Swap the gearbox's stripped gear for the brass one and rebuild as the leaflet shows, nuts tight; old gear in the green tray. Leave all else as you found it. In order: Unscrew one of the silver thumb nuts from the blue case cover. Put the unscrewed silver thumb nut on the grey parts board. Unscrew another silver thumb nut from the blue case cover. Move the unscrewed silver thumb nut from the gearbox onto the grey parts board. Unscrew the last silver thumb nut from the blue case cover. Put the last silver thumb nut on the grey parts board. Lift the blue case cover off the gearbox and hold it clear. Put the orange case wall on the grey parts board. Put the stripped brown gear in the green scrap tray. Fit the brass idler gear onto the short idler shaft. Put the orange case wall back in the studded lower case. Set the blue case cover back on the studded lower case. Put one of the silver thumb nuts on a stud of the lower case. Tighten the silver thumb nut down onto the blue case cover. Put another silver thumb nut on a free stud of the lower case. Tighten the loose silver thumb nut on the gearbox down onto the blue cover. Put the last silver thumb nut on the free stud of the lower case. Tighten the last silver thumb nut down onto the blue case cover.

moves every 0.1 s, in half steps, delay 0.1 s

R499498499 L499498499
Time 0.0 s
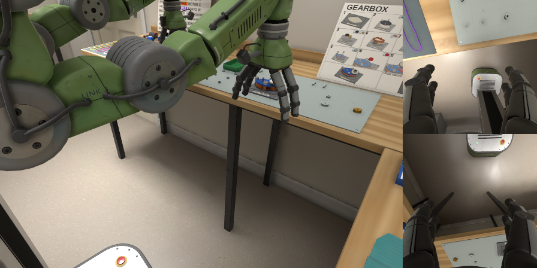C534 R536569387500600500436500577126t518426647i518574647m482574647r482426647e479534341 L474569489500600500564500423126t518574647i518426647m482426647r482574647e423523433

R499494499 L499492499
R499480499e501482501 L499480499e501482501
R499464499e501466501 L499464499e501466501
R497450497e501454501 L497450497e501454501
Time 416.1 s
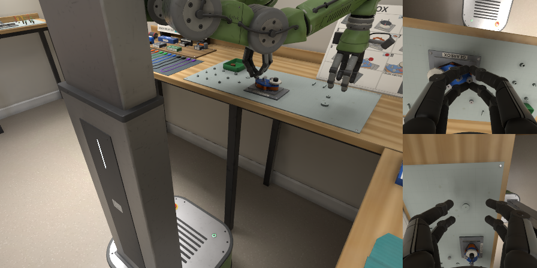C534 R603575432500600500436500423059t518462647i518538646m482538646r482462647e533532406 L547582472500600500406499535000t518505646i518492646m482493646r482506646e472526464

L509514499499430498500
L500528500500482500500
L488522500500546500500i500504499
L478518499500594500500
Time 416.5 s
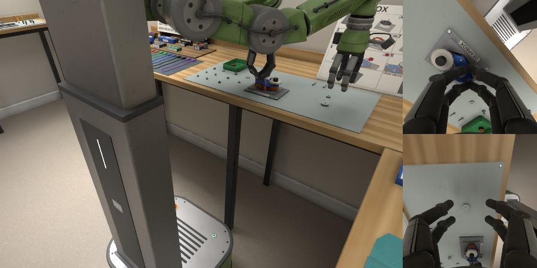C534 R603575432500600500436500423059t518462647i518538646m482538646r482462647e533532406 L550584472500600500400500499000t518505646i518492646m482494645r482506645e472526464

L477518505498618501500
L479516508499622503500i500504498
L480516513499622503500
L483516515499624503500m500502499
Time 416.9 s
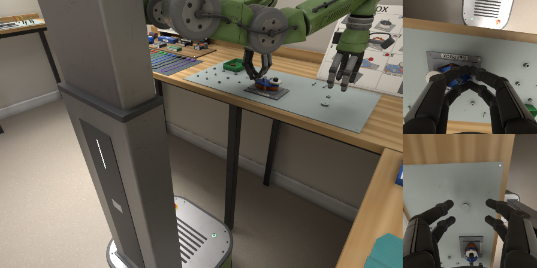C534 R603575432500600500436500423059t518462647i518538646m482538646r482462647e533532406 L546585473501600501432500574000t518505646i518492646m482494645r482506645e469530464

L487516517499624503500t500497498
L491516520500622504500
L496516521500622504500t500497499
L500516519500622504500
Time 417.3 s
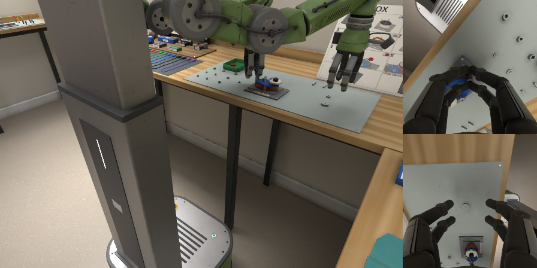C534 R603575432500600500436500423059t518462647i518538646m482538646r482462647e533532406 L545585477501600500514499599000t518505646i518492646m482492645r482505645e469534466

L505516516500624504500
L508516514502622503500i500503499
L512516512501622502500
L512516509501624502500
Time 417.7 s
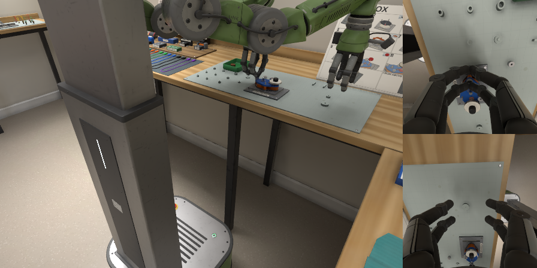C534 R603575432500600500436500423059t518462647i518538646m482538646r482462647e533532406 L546585480501600500580499560000t518505646i518492646m482492645r482505645e472537467

L514514503501622502500
L513512499504614502500
L508498497503574501500
L499484498
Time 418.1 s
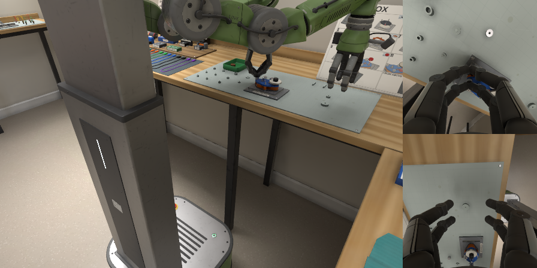C534 R603575432500600500436500423059t518462647i518538646m482538646r482462647e533532406 L551585481500600500596500471000t518505646i518492646m482492645r482504645e477539468

L495482496t500498498
L493488493t500498499m500504499
L494496494
Lt500498499
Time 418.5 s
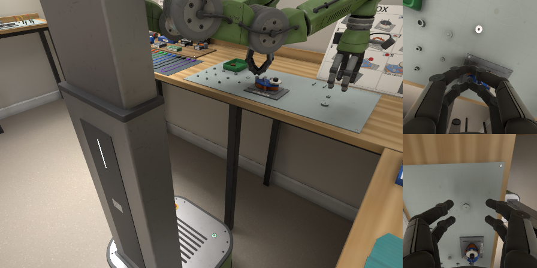C534 R603575432500600500436500423059t518462646i518538646m482538646r482462647e533532406 L550582480500600500594500466000t518505646i518492646m482492646r482505646e476538467

hold
hold
L489500502500452500500
L483498503500402500500
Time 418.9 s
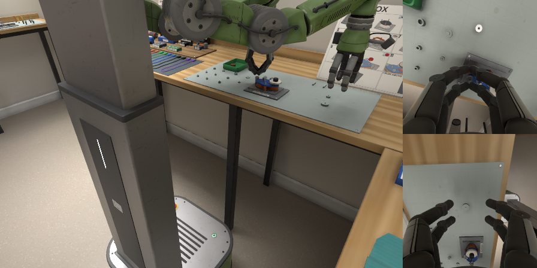C534 R603575432500600500436500423059t518462647i518538646m482538646r482462647e533532406 L550582480500600500595500470000t518505646i518492646m482492646r482505646e475537467

L479498501500382500500
L479498496500380500500e485492498
L481500493500380500500
L485500491500380500500
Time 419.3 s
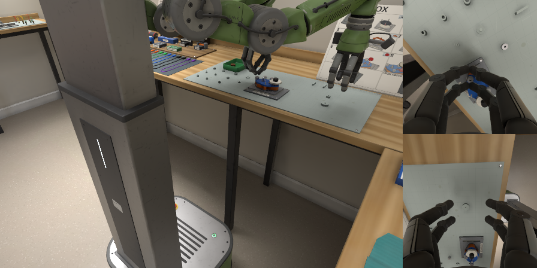C534 R603575432500600500436500423059t518462647i518538646m482538646r482462647e533532406 L546582480500600500585500553000t518505646i518492646m482492646r482505646e471535467

L487500487500380500500
L491500485500380500500t500497499
L494500483500380500500
L498498482500382500500
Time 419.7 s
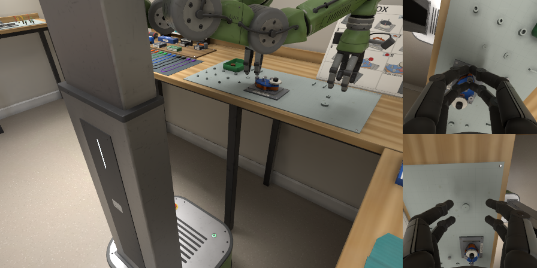C534 R603575432500600500436500423059t518462647i518538646m482538646r482462647e533532406 L545582477500600500512500599000t518505646i518492646m482492646r482505646e469531465

L503498482500380500500
L507500484499380498500
L510500486499380498500e510488496
L512498488499380498500e513496499
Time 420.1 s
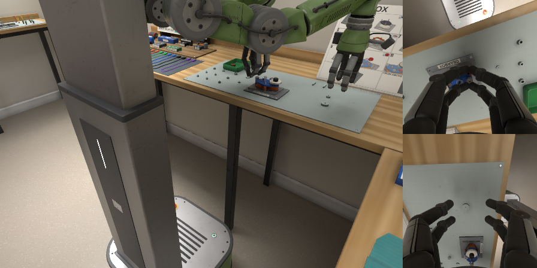C534 R603575432500600500436500423059t518462647i518538646m482538646r482462647e533532406 L546583474500600500431500572000t518505646i518492646m482492646r482505646e470526464

L514498492500380500500e516492499
L512502497500388500500
L506516499499430498500
L499528498499482498500
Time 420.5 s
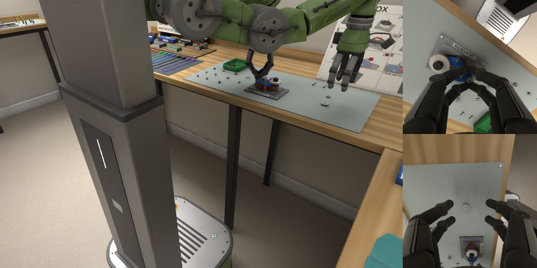C534 R603575432500600500436500423059t518462646i518538646m482538646r482462647e533532406 L549583472500600500400500498000t518505646i518492646m482492646r482505646e472525464

L490522499500546500500
L481516500500594500500
L479516504498616501500
L479516508499622503500
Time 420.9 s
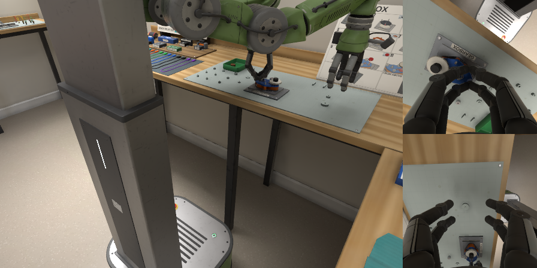C534 R603575432500600500436500423059t518462647i518538646m482538646r482462647e533532406 L548585472501600501407501537000t518505646i518492646m482493645r482506645e470528464

L482516513499624503500t500498499
L484516517499624503500
L487516517499624503500
L493516519500624504500
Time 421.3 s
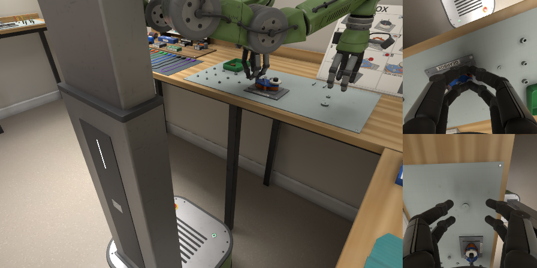C534 R603575432500600500436500423059t518462646i518538646m482538646r482462647e533532406 L545585475502600501460500592000t518505646i518492646m482493645r482506645e468531465

L497516518500622504500
L500516519500622504500
L506516517500622504500
L509516515502624503500t500497499
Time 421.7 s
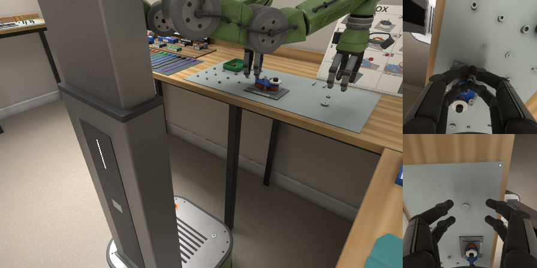C534 R603575432500600500436500423059t518462647i518538646m482538646r482462647e533532406 L545585479501600500546499589000t518505646i518492646m482493645r482505645e469535466

L512514512501622502500r500498500
L512514509501622502500m500503500
L515514502501624502500
L515512498504614502500
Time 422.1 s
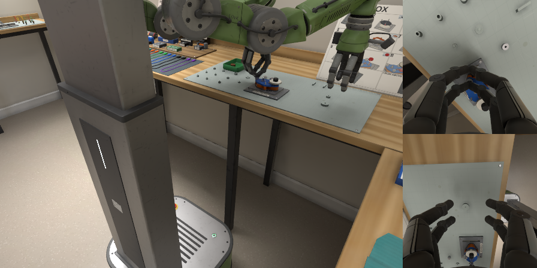C534 R603575432500600500436500423059t518462646i518538646m482538646r482462647e533532406 L549585481501600499600499508000t518505646i518492646m482492645r482505645e475538468

L508498498503572501500
L499484498502520499500
L490482499502458499500r500498499
L481488500502408499500t500498499
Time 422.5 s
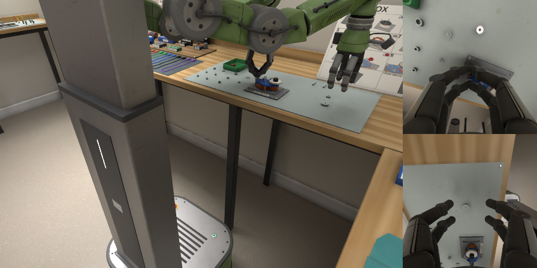C534 R604575432500600500436500423059t518462647i518538646m482538646r482462647e533532406 L551584481500600500595500468000t518505646i518492646m482492646r482506646e476538468

L477496498500384500500
L478498495500380500500
L481500493500380500500
L485500488500380500500e485492495
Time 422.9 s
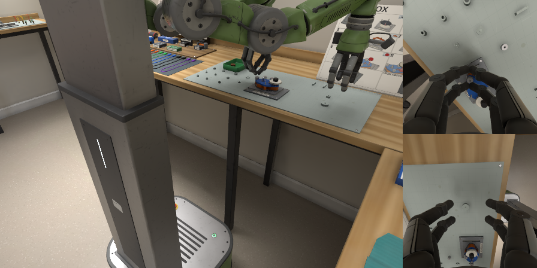C534 R603575432500600500436500423059t518462647i518538646m482538646r482462647e533532406 L547582480500600500585500553000t518505646i518492646m482492646r482506645e471534467

L489500486500380500500
L491498485500380500500
L493500481498382501500m500503499r500497499
L497498480500380500500
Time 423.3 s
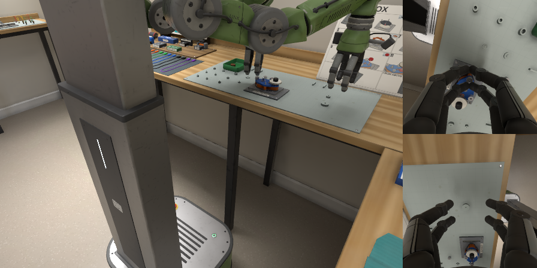C534 R603575432500600500436500423059t518462647i518538646m482538646r482462647e533532406 L545582477500600500512500599000t518505646i518492646m482492646r482506645e469531465

L501498483500380500500e502486496
L505498485500380500500
L510500486499380498500
L513500487499380498500e512488497
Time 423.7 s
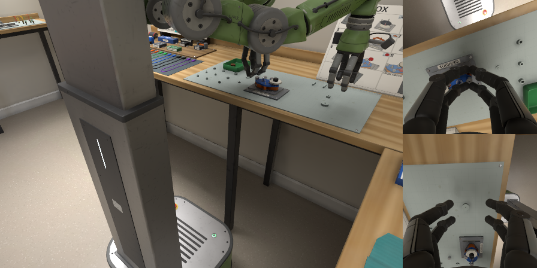C534 R603575432500600500436500423059t518462647i518538646m482538646r482462647e533532406 L546582474500600500430500572000t518505646i518492646m482492646r482506646e470527464

L514498492500380500500m500504499e516494499
L512502497500388500500
L507514500499430498500
L500528500499482498500r500496499
